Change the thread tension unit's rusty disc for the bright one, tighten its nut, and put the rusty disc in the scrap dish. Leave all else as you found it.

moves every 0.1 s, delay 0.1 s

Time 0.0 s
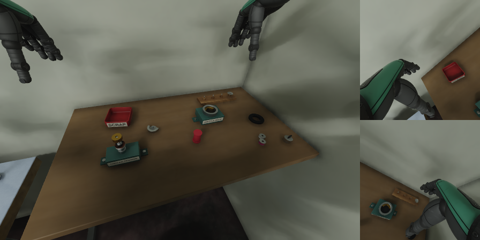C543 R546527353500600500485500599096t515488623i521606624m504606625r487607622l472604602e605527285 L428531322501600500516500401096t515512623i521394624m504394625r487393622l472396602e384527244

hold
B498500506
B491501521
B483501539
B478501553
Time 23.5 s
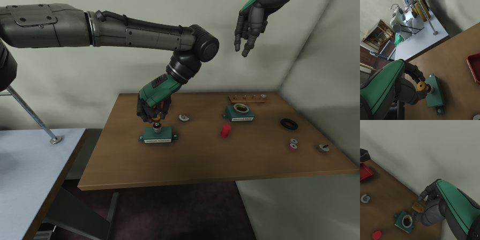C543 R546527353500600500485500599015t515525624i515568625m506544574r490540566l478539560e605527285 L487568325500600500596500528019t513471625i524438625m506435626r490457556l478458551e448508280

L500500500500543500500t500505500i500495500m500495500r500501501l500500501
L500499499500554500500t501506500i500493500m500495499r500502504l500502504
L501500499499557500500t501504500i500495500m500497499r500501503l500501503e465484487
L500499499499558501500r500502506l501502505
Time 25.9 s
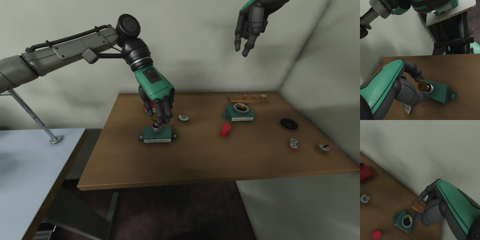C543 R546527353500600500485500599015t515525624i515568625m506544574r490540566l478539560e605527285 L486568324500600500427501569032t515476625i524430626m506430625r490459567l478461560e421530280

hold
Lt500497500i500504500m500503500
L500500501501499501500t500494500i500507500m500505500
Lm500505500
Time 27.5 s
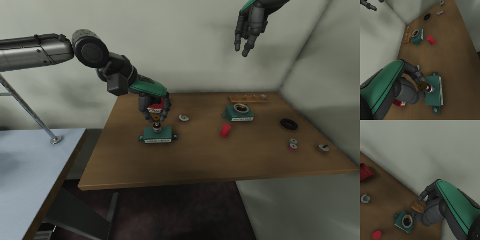C543 R546527353500600500485500599015t515525624i515568625m506544574r490540566l478539560e605527285 L487568324499600500419500441015t515469624i524440626m506438625r490460561l480461555e398520263

L501498501500452500500e514467500
L501498501500450500500r500499497l500499498
L501498501501446500500e533472513
L501498501501443500500
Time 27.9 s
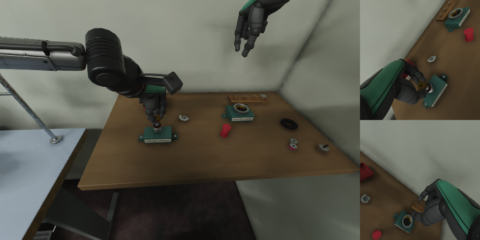C543 R546527353501600500485500599015t515525624i515568625m506544574r490540566l478539560e605527285 L487568324500600499476499403015t515469624i524440626m506438625r491459558l479460552e403508263

L500498501501442500500r499499499l500499499e547481520
L500497502501442500500
L500497502501442500500e552493519
L500498501500441500500t503478492m500508496r500499499l500499500
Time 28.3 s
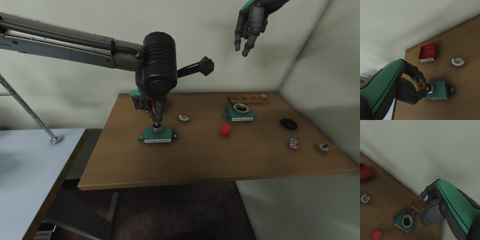C543 R546527353500600500485500599015t515525624i515568625m506544574r490540566l478539560e605527285 L487568325501600500555500417015t515470625i524440626m506439625r490458557l478459551e421500271

L500498501500441500500e548506516
L500498501500442500500e545506512
L500498500500442500500e543503507
L500497500500444500500e529518510
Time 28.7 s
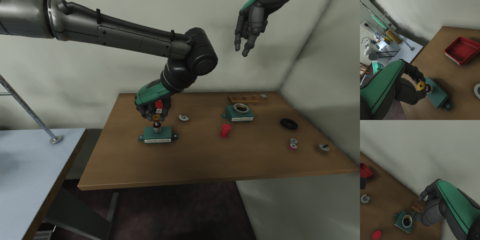C543 R546527353501600500485500599015t515525624i515568625m506544574r490540566l478539560e605527285 L487568325500600501599500485015t513469624i524441626m506438625r490458556l478458551e440502277

L500497500499462500500
hold
hold
hold
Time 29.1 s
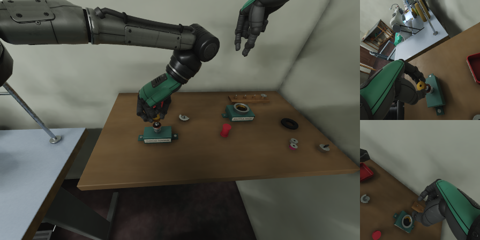C543 R546527353501600500485500599015t515525624i515568625m506544574r490540566l478539560e605526285 L486568325499600500596501528015t513469624i524440626m506437625r490458556l478458551e448506280

Lt505483495i499509497m500508497
Lt502493498i499504499m500503499
Lt500501500i500499500m500499500
L500498500500505499500m500499500
L500498500499524499500t500501500i500498500m500498500e490489495
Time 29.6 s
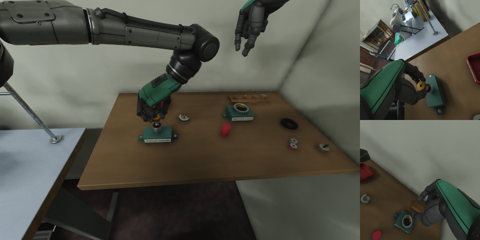C543 R546527353500600500485500599015t515525624i515568625m506544574r490540566l478539560e605526285 L486568325499600500596500528017t513470624i524439626m506437626r490458556l478458551e448507280

L501499499499545500500t500502500i500498500m500498500
L501499499499555501500t500505500i500494500m500495500r500500501l500500501e471481488
L501500498499557500500t501507500i500492500m500495500r500500503l501502503
L500500499499557500500t502504500r500501503l501503504e459488485
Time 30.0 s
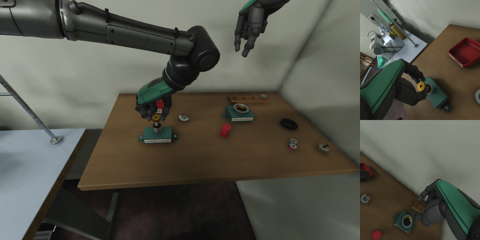C543 R546528353500600500485500599015t515525624i515568625m506544574r490540566l478539560e605527285 L487568325500600500597500475023t513473624i524436626m506433626r490458556l478458551e440501277

L500500499500558500500r500502507l500501503
L500500498500558500500t501499500l500501502
L500500498499557500500m501500500r500500504l500500502e450508481
L500500499499557500500r500500502
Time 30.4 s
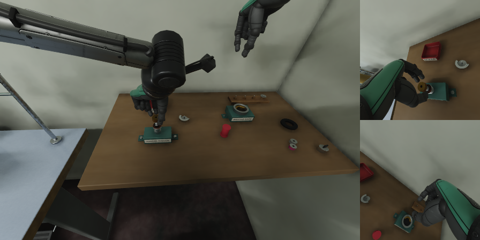C543 R546528353500600500485500599015t515525624i515568625m506544574r490540566l478539560e605527285 L487568325500600500555500417032t515477624i524430626m506430626r490459562l478460555e422499270

L500500499500557500500r500500502l500500502e455519480
L499501499500553500500
L498501500499549500500l500500502
L499500500499547499500
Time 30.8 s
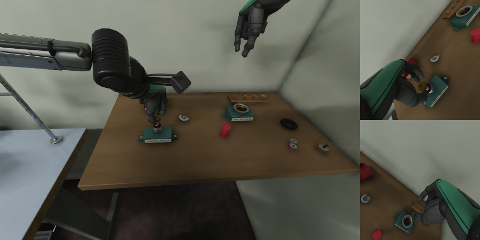C543 R546527353500600500485500599015t515525624i515568625m506544574r490540566l478539560e605527285 L487568324499600500467500405031t515476624i524430626m507430626r490460565l478461557e404506263

L499500501499547499500l501500502
L499500501499547499500e495538509
L500501500498550500500e505548518
L499502500498553500500
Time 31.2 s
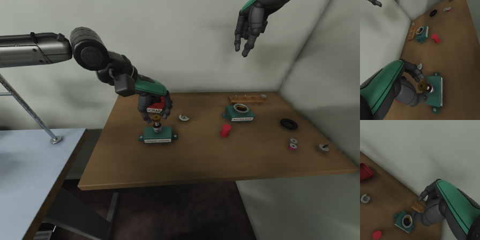C543 R546527353500600500485500599015t515525624i515568625m506544574r490540566l478539560e605527285 L487567324499600501415500447031t515476624i524430626m507430626r490460566l479461559e399518263

L499501500499556500500
L500500500499557500500
L501500499499558500500e545507528
L501500500499555500500e548496525
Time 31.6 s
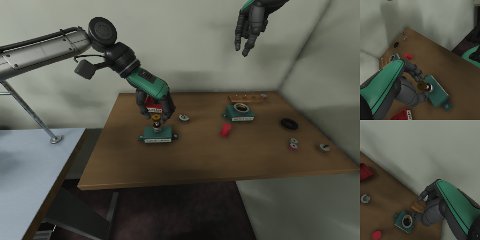C543 R546527353501600500485500599015t515525624i515568625m506544574r490540566l478539560e605526285 L486567324500600500403499523031t515476624i524430626m507430626r490460566l479461560e408531273

L500499500499535500500
L500499500500514501500
hold
hold
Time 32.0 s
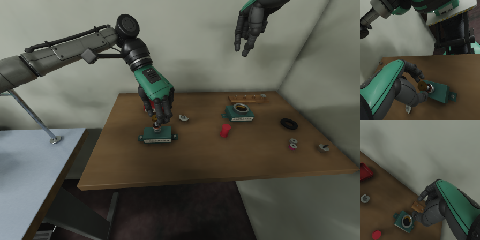C543 R546528353500600500485500599015t515525624i515568625m506544574r490540566l478539560e605527285 L486567324501600500427501569031t515476624i524430626m507430626r490460566l479461560e421530280

hold
hold
L500500500500499500500t500495500i500507500m500506500
hold
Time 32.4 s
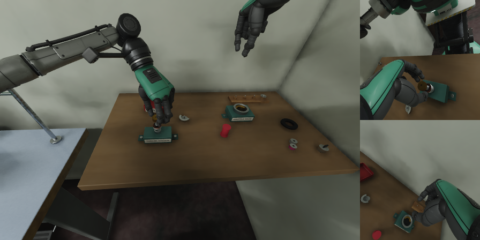C543 R546527353500600500485500599015t515525624i515568625m506544574r490540566l478539560e605527285 L486567324500600500428500569031t515476624i524430626m507430626r490460566l479461560e421530280

L500500499500499500500t500495500i500507500m500506500
Lt500495500i500507499m500506499
Lt500498500i500507500m500506500
L500499500500496500500t500501500i500505500m500501500
